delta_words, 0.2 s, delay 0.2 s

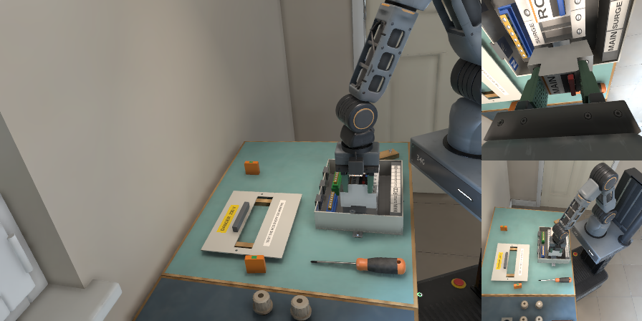R 192 585 850, 0 100 0, 95 0 -31, 45. Base. Camera 703, -8 49 87, 99 16 0

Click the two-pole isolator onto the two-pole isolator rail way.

R down 11 close 10 B500500500
